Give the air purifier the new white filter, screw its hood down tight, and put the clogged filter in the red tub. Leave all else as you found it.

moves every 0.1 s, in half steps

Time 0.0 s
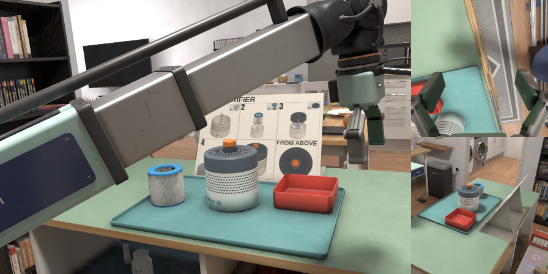C512 R564546395510599497439504421096e536497386

hold
R487496518503508499500
R466490542507522497500
R444484571510538495500
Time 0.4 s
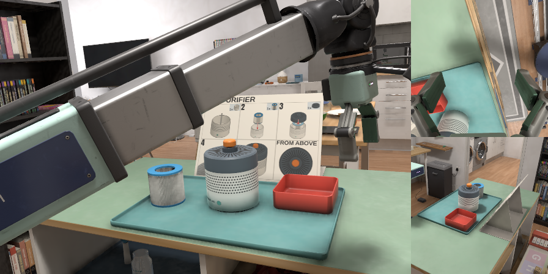C512 R561545399511599499433507426096e534497388

R426482588513548494500
R416482596515554495500
R409484596518556495500
R404484596519558496500
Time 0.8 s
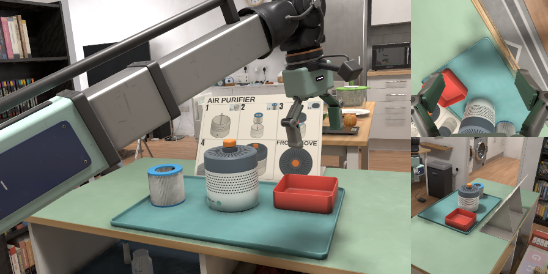C512 R546542415515599503414515451096e520495399

R401484593520558498500
R398486590522558502500
R394490585522560502500
R390492580524560503500
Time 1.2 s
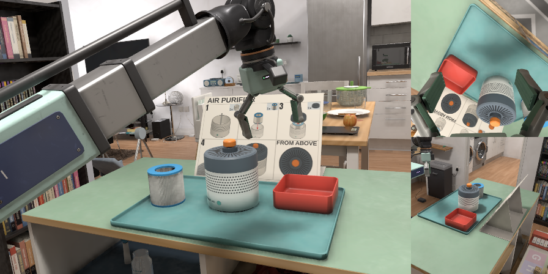C512 R529540430518598510403519486096e504494409

R387492578525560506500
R385494574526560507500
R382494570525560509500
R381496565526560512500
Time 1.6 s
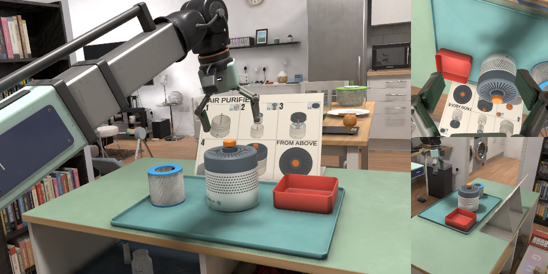C512 R509539442519597517404515523096e485494415

R379498561526560514500
R390498551524554515500
R404500539519546514500
R434500527514532511500
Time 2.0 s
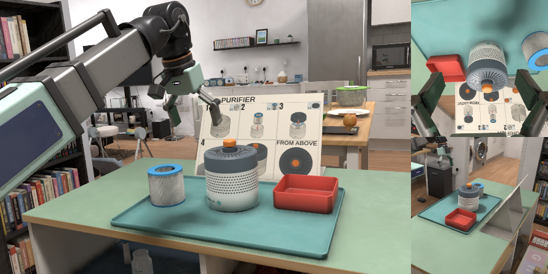C512 R491538451518595524415503552096e469494418

hold
R487500506
hold
hold
hold
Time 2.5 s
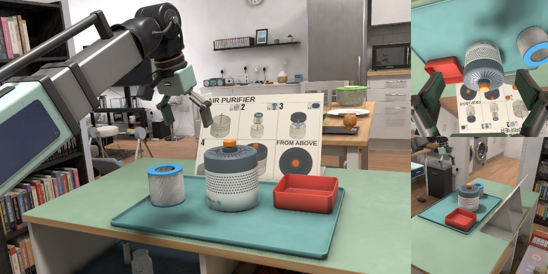C512 R488538452517595525418500557096e465495419

R512506519502524508460
R523514538504548517460
R532518554505570522460
R532518554504582524460
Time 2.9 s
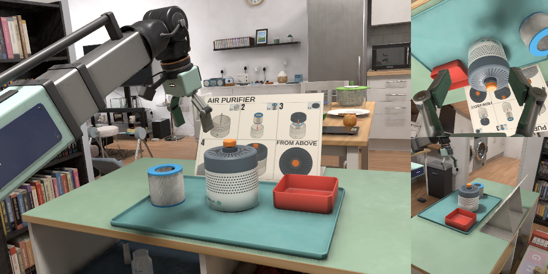C512 R491540457516596523432493573070e469495425

R530516550504588524479
R528516546504588524500
R525514542504590524500
R525514539502590523500
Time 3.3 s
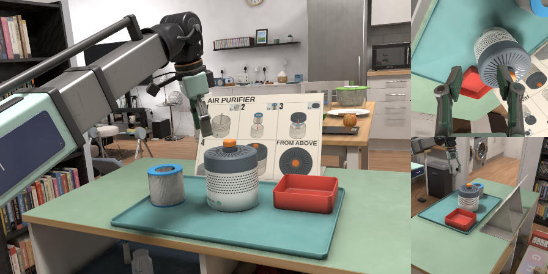C512 R496543465513598518479485597050e476496435

R525514539501590522500
R523514538500590519500
R523514538500590519500
R523514538498590518500
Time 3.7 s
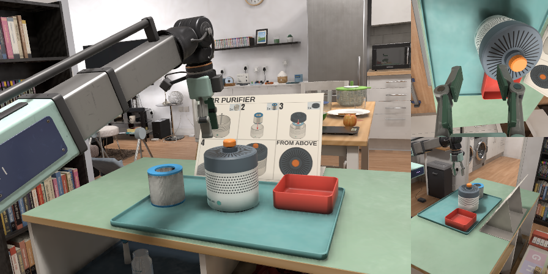C512 R500545472509599512533485593050e482497445

R525514539498592515500
R525512539498592515500
R524514541497592512500
R525516542495592511500
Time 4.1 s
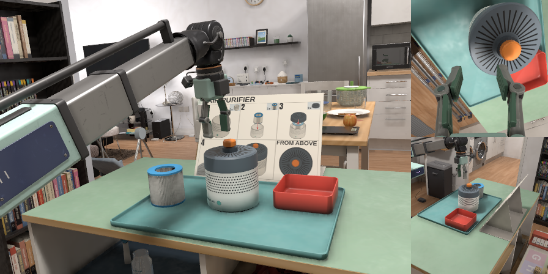C512 R504547478505600507577492563050e488498455

R528516546494592510500
R530516550494590510500
R532516551495582508500
R530518550494570506500
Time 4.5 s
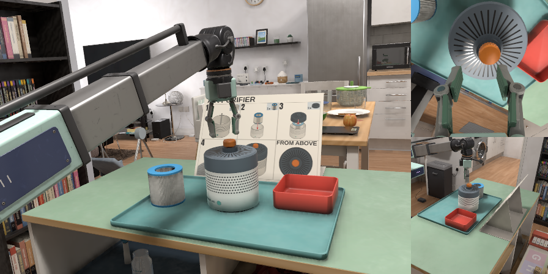C512 R509550487501600502599498516050e495500466

R521512534496546502500
R510506518499524502500
hold
hold
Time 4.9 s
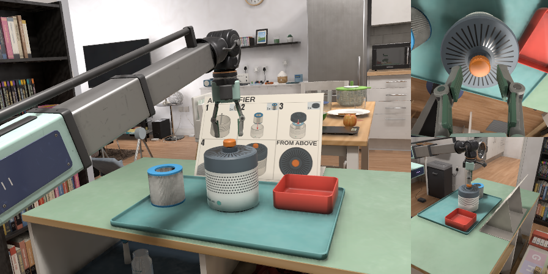C512 R512552491500600500600500496050e498501471

hold
R500514500
R500526500
R500532500
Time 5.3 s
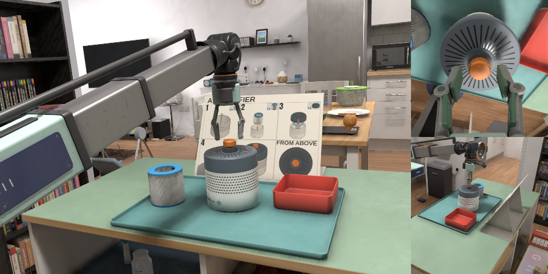C512 R512554491500600500600500495050e498503471

R500528500
R500520500
R500514500500500500460
R500508500500500500460
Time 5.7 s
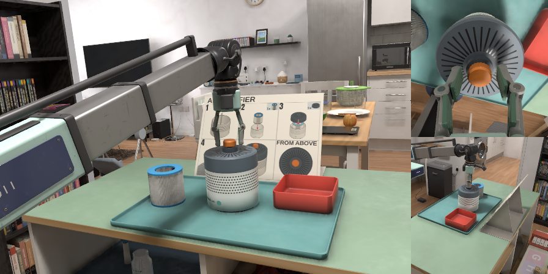C512 R512558491500600500600500496044e498507471

R500506500500500500460
R500502500500500500465
hold
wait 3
R499502502500456500500
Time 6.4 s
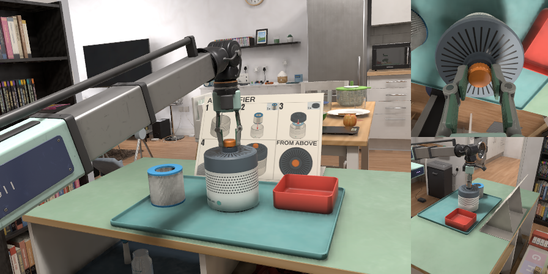C512 R512558491500600500600500495033e498507471

R499502502500412500500
R500502500500380500500
R500502500500370500500
R502502501500366500500
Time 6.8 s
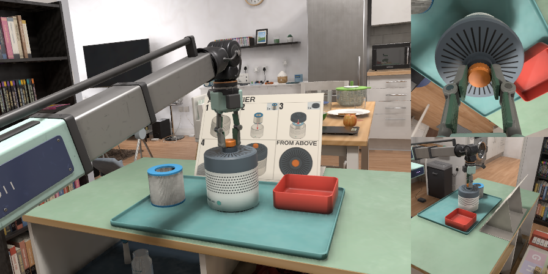C512 R511558491500600500586500551033e498507471

R502502501500366500500
R502502501500366500500
R502502501500366500500
R501502503500366500500
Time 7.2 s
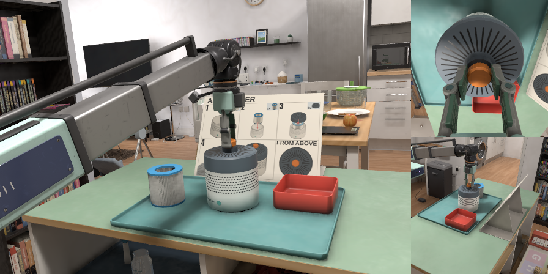C512 R511558491500600500525500597033e498507471

R502502504500366500500
R502502504500364500500
R502502504500364500500
R502502504500364500500
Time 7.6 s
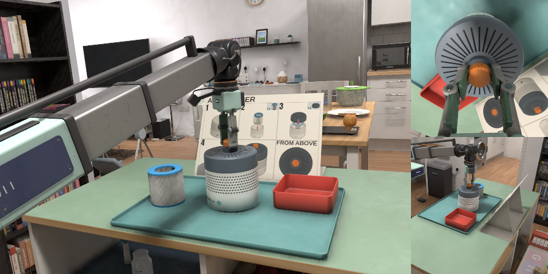C512 R511558490500600500449500586033e498507470

R502502504501366498500
R501502506501366498500
R501502506500366500500
R501502506500366500500
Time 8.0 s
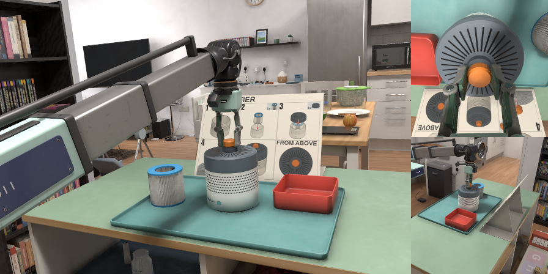C512 R512558490500600500403500525033e498507470

R501502506502364501500
R501502506502364501500
R498502506502364501500
R498502506502366501500
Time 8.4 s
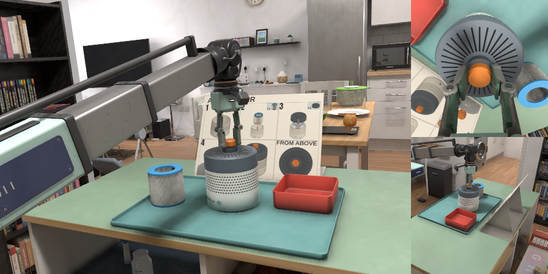C512 R512558490500600500414500449033e498507470

R498502506502366501500
R498502506502366501500
R497502505500364500500
R497502505500364500500
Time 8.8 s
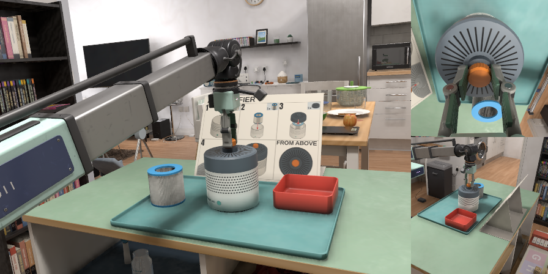C512 R512558491500600500475500403033e498507470

R498502503499364502500
R498502503499366502500
R498502503499372502500
R496502502500410500500
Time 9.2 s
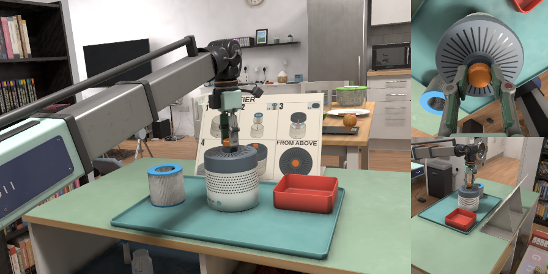C512 R512558491500600500550500413033e498507471

R496502502500450500500
hold
hold
hold
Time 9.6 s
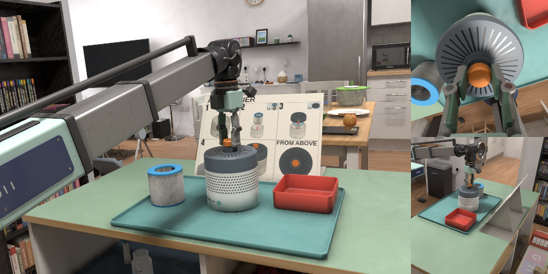C512 R512558491500600500568500426033e498507471

hold
R500500500
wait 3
R499500502500500500513
hold
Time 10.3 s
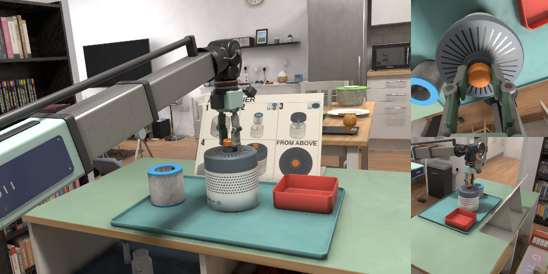C512 R512558491500600500568500427037e498507471

hold
hold
R500500500500518500500
R500502500500560500500
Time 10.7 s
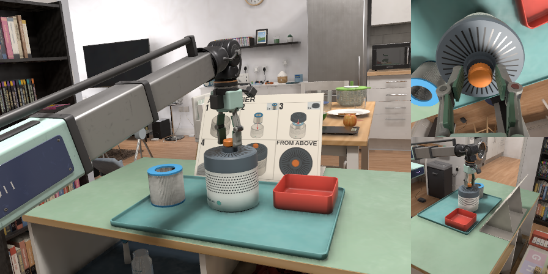C512 R512558491500600500563500423046e498507471

R498502499500602500500
R500502500500630500500
R500500500500640500500
R500500500500642500500
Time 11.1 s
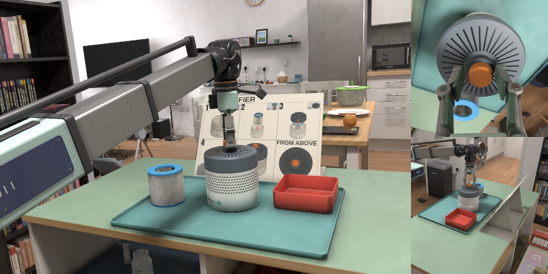C512 R512558491500600500495500400046e498507471

R500500500500642500500
R500500500500642500500
R500500500500642500500
R500500500500642500500
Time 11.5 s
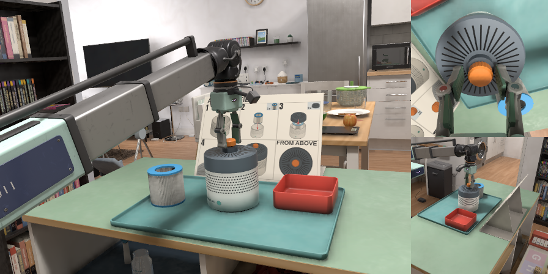C512 R512558491500600500423500436046e498507471

R500500500500642500500
R500500500500642500500
R500500500500642500500
R500500500500642500500
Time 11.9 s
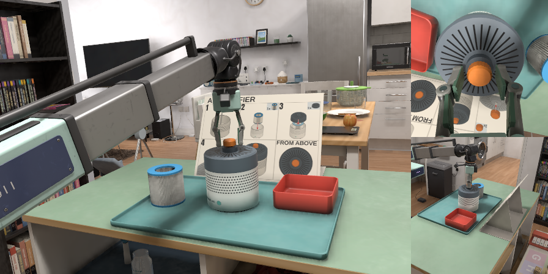C512 R512558491500600500401500514046e498507471

R500500500500642500500
R500500500500642500500
R500500500500642500500
R500500500500644500500
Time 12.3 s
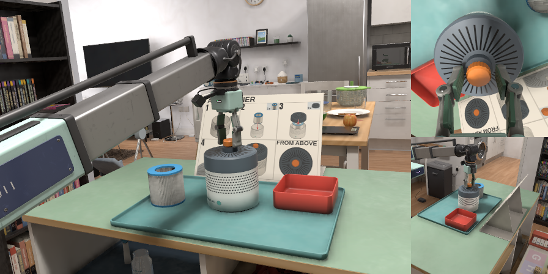C512 R512558491500600500444500583046e498507471

R500500500500644500500
R501500498500642500500
R501500498500642500500
R500500500500642500500
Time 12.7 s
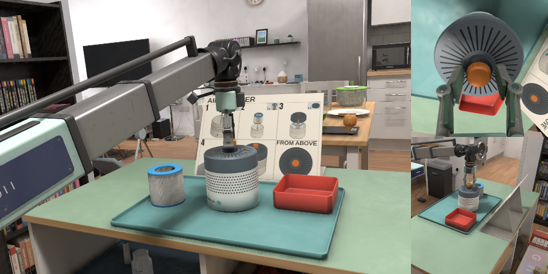C512 R512558491500600500524500597046e498507471

R500500500500626500500
R500500500501582498500
R500500500501540498500
hold
